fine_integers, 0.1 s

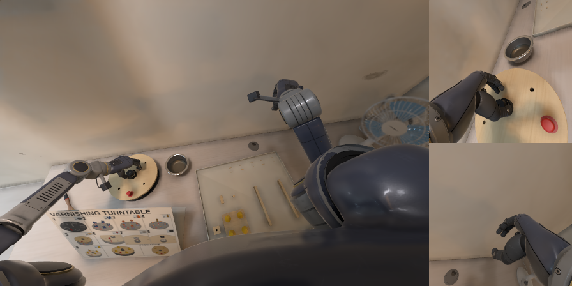R 432 -365 422, 35 -24 -91, 74 -52 42, 36, tips 15 21 124, 23 72 125, 7 72 125, -10 40 66, -22 39 59. L 480 290 95, 0 0 -100, -57 82 0, 40, tips 20 -20 125, 23 -74 125, 6 -74 125, -10 -40 66, -22 -39 60. Base. Head -17 57. Camera 99 -20 787, 52 -16 -84, -30 -95 0
43224,-36504,42235,24276,12699,2786,3568,1506,2140,12412,2340,7186,12530,651,7231,12527,-987,4018,6576,-2155,3896,5924,47989,29012,9547,-9463,29950,-16,3960,1993,-1960,12451,2339,-7412,12535,618,-7428,12544,-1037,-3981,6632,-2159,-3914,5990,0,0,0,-3046,9958

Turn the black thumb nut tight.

43260,-36519,42229,24286,12700,2792,3568,1470,2085,12418,2338,7190,12528,727,7227,12517,-993,4030,6508,-2133,3892,5924,48330,30387,9525,-9445,29971,-14,4228,1583,-1681,12445,2335,-7406,12536,615,-7433,12540,-1045,-3986,6640,-2135,-3932,5907,8,9,-2,-3038,9954
